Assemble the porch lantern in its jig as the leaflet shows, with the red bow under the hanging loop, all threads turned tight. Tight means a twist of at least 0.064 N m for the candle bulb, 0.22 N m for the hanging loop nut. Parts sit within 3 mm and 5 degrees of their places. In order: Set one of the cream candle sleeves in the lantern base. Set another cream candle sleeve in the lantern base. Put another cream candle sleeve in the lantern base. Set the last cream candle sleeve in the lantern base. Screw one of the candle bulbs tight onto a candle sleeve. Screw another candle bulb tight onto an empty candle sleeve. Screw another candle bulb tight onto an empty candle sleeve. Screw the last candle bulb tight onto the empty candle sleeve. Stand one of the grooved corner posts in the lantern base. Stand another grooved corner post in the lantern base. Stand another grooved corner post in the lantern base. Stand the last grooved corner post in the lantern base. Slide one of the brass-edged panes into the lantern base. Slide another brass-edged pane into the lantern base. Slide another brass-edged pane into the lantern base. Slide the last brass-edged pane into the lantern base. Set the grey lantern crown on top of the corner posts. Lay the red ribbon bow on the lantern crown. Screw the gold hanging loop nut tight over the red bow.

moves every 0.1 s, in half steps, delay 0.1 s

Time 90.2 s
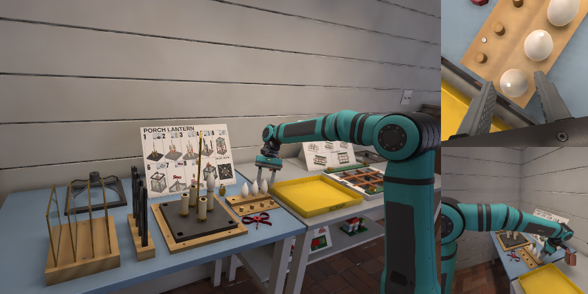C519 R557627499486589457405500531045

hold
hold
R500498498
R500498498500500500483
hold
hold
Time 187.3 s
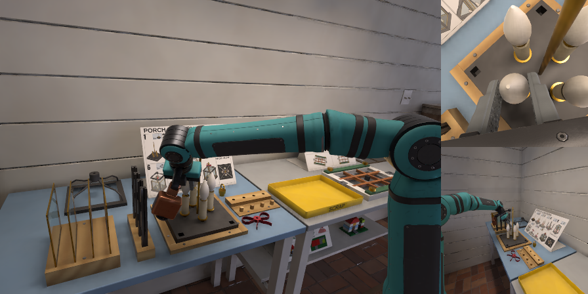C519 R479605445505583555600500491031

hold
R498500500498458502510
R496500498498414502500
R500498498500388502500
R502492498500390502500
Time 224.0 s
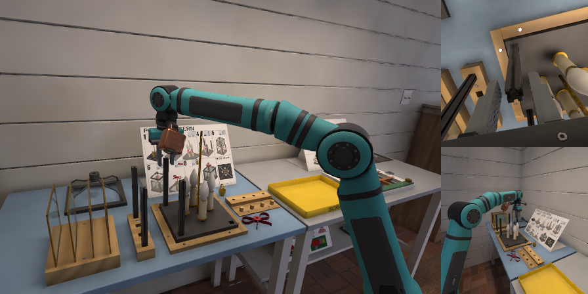C519 R458589459500600500589500545033

R443448430
R428468415
R424480411
R430486415
R443500432498500500500
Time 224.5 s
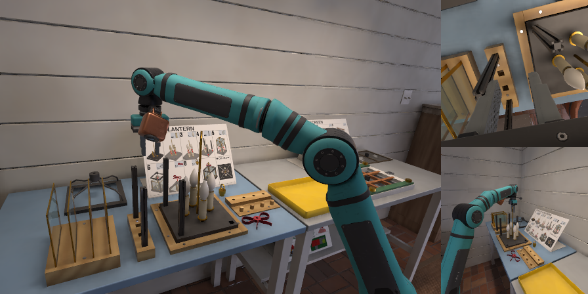C519 R446578446500600501589500545033

R465516456
R485524481
R497516492
hold
hold
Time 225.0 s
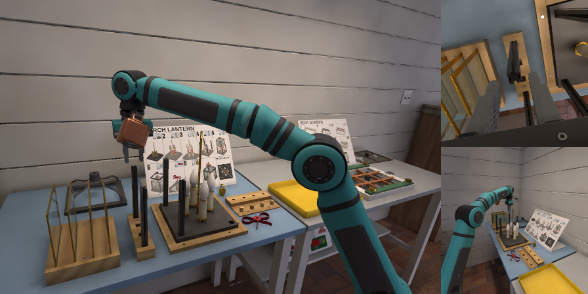C519 R438581436500600500589500545033

hold
hold
R504518500
R504540500500498500500
R504562500
R502566500
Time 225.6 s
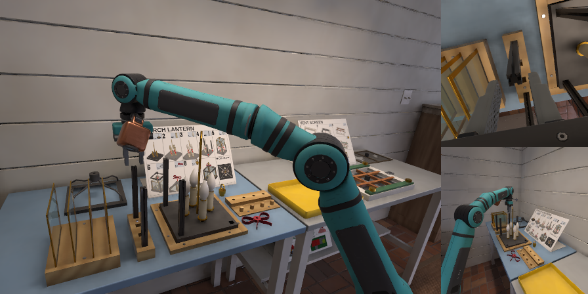C519 R438584436500600500589500545033

R502562500
R502550500
R504530500
R504510500500500500467
hold
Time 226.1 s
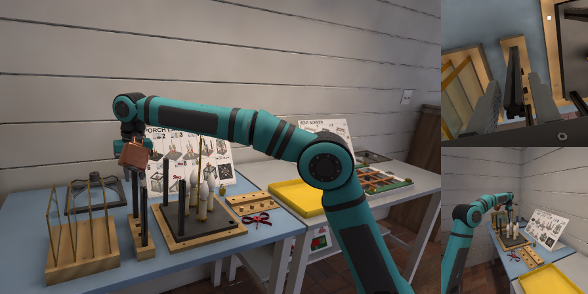C519 R438597436500600500589500546033

hold
hold
R502492500
R502472500
R504446502
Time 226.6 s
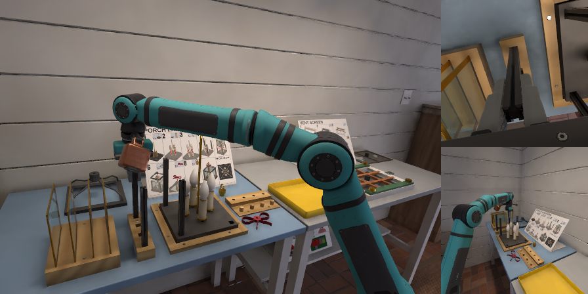C519 R438597436500600500589500546016

R507420514500504502500
R510408531500512502500
R518416563502524500500
R524430591502536500500
R538446612500546500500
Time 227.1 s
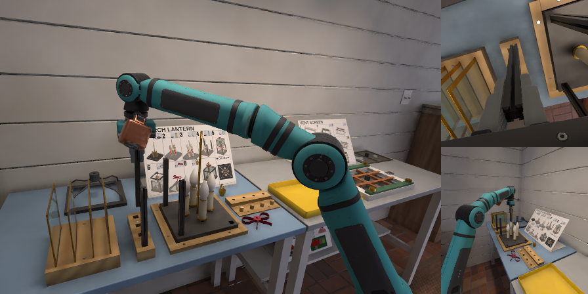C519 R439581443500600500593500538016

R548454617500554500500
R562466614500562500500
R574476607502566500500
R591490592502570500500
R601500573502572500500
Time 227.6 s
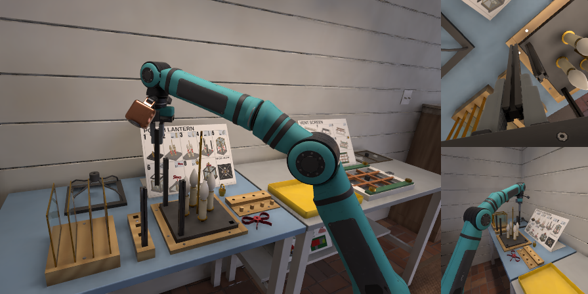C519 R451574467500600500600500494016

R614514550500574500500
R621522534500574502500
R628528523500574502500
R628528519500574500500
R624528517500572500500
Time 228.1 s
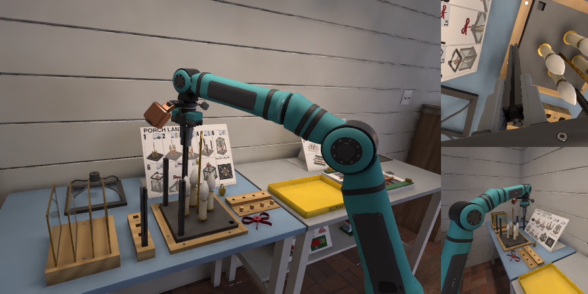C519 R476578477500600500581500441016

R615528516500568500500
R597528513502556500500
R575528509502542500500
R546532505500524500500
R524534502500512500500
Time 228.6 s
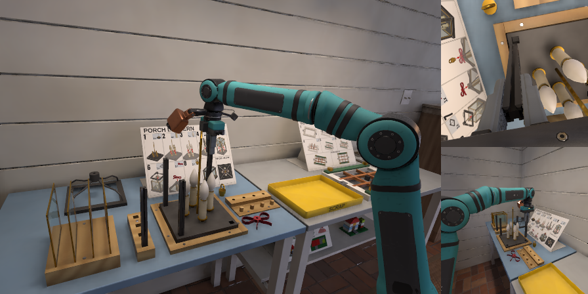C519 R498585480500600500548500412016

R510524501
hold
hold
R502496498500500500500
hold
hold
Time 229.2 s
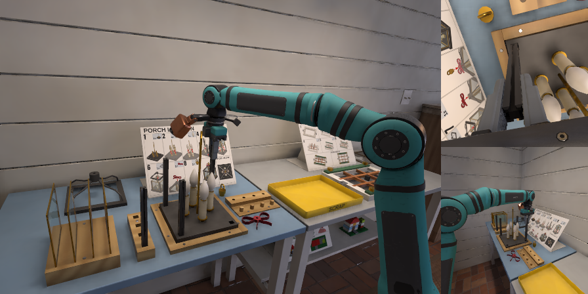C519 R499590480500600500545500411016

R500504498
R500510496
R500516496
R502518496
R502520498
R502522500
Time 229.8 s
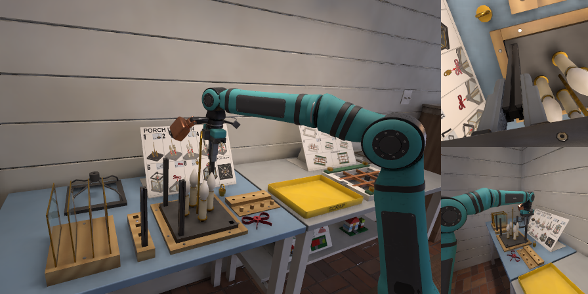C519 R499592480500600500545500411016

R502522500
R502520500
R504514500
hold
hold
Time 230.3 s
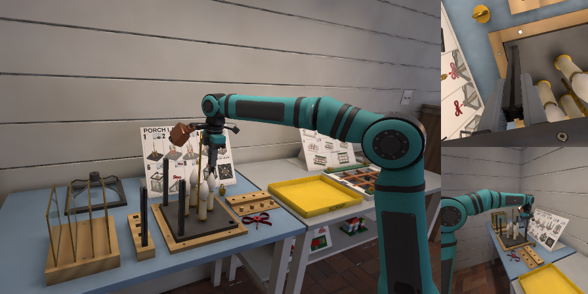C519 R499597480500600500545500411016

hold
R502498500500500500517
hold
hold
R502498498
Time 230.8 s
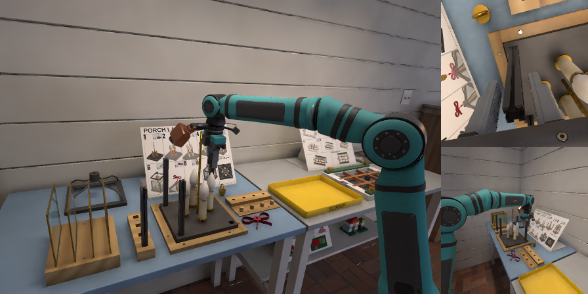C519 R499598480500600500545500411033

R502494498
R502472498
R502446498
R498416496
R491400491
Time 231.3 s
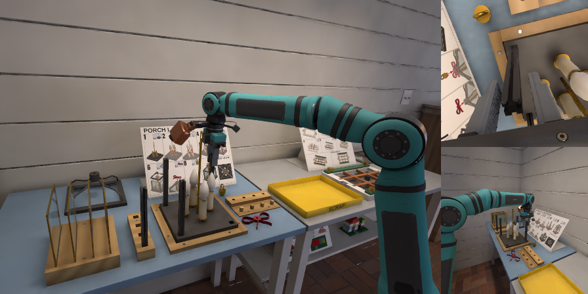C519 R499594480500600500545500411033

R468404472
R442418450
R421438429
R412450418
R419464405
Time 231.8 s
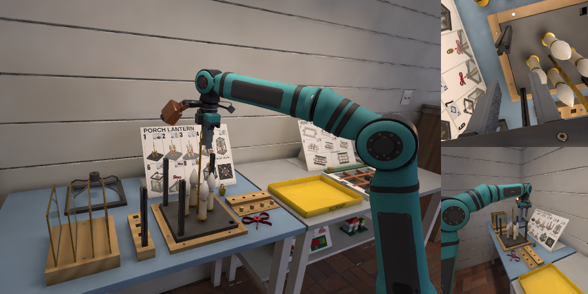C519 R491576473500600500545500411033

R426476395
R438488386
R446498382
R451508379
R453510377
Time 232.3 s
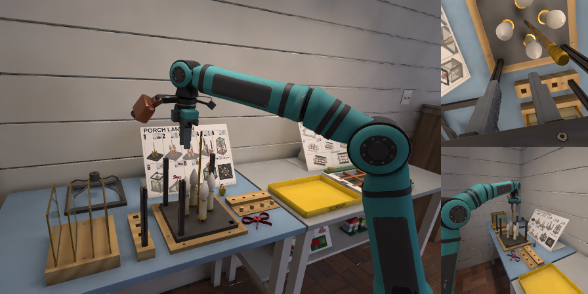C519 R474571450500600501545500411033

R455510377
R455508377
R455510379
R455510379
R456514385
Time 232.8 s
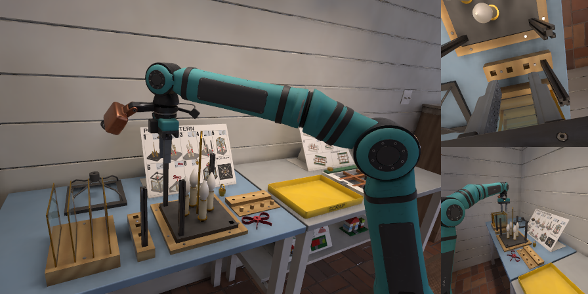C519 R463574423500600501545501411033

R461518394
R473528426
R485534457
R497526484
hold
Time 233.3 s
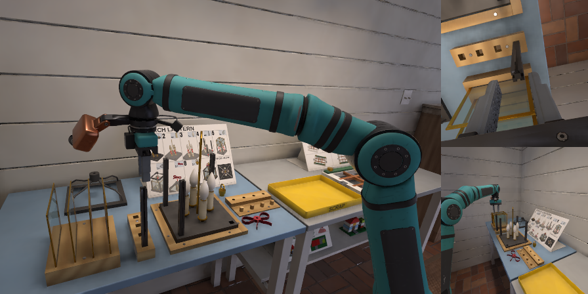C519 R455579404500600501545501411033

hold
hold
hold
R502520500
R502542498
R502562498500498498500
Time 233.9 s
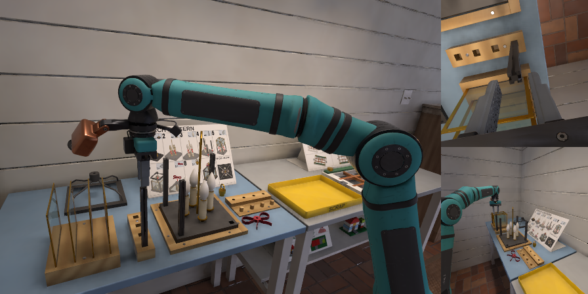C519 R455581403500600500545500411033

R502566498
R502560500
R502550500
R504528500
R504512500
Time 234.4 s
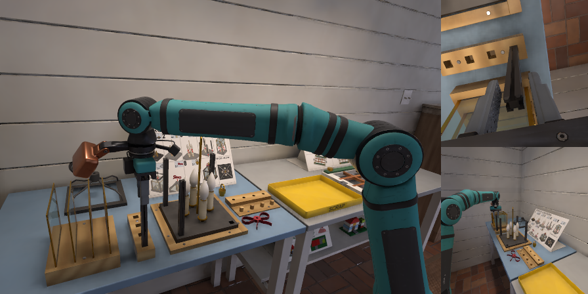C519 R455595403501600500546500411033

hold
hold
R502496500500500500467
hold
hold
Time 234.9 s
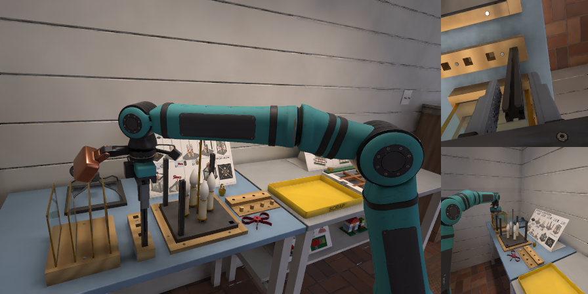C519 R455597403501600500546500411027

hold
R504484500
R504460500
R510432501
R522410502
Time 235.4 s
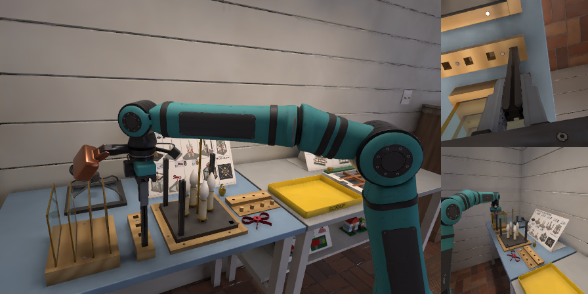C519 R455595403501600500546500411016

R549408507
R581414512
R606430521
R620446530
R623464540
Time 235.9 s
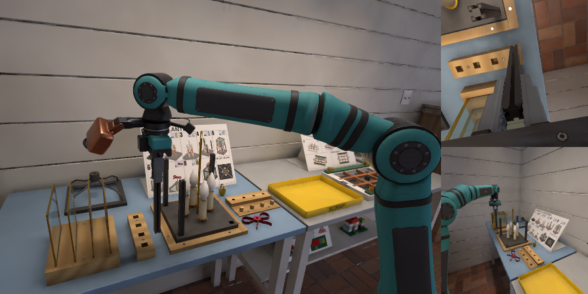C519 R466578405500600500546500411016

R622478552500502500500
R620490560
R617502568
R611514572
R604526579
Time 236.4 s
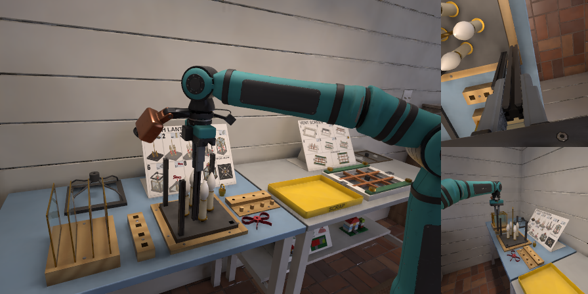C519 R492574416500600500545500411016

R598534583
R596540585
R586540578
R571540565
R547538545
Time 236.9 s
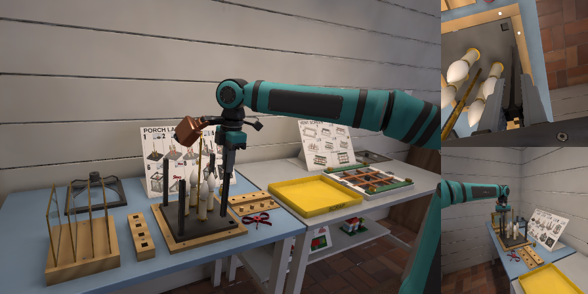C519 R514581433500600499545499411016

R528538526
R513530509
R504518502
R502506500
hold
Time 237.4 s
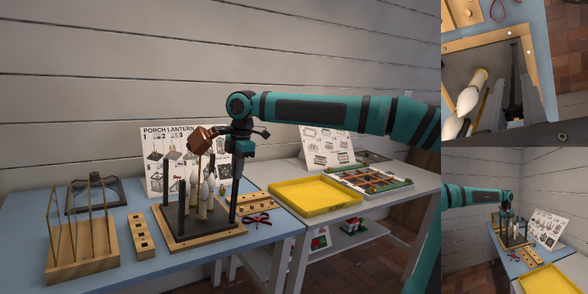C519 R520589439500600500545500411016

hold
hold
R504506500
R504516500
R504526500
R502528498
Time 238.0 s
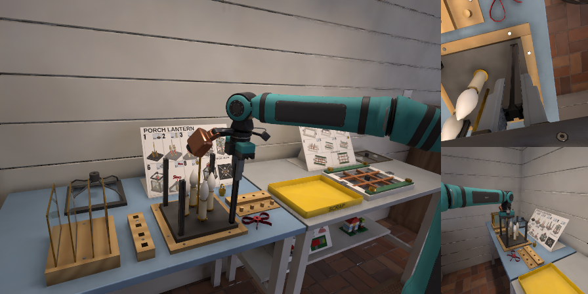C519 R520591439500600500545500411016

R502530498
R502526498
R502518498
hold
hold
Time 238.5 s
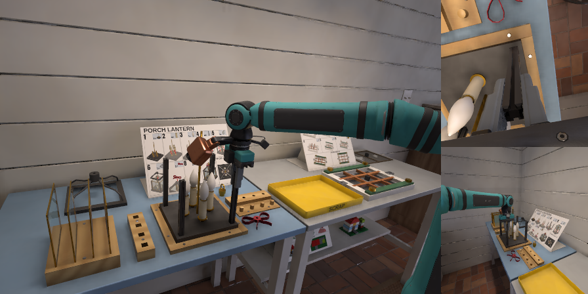C519 R520597439500600500545500411016

R502498500500500500500
hold
R502498500500500500517
hold
hold
hold
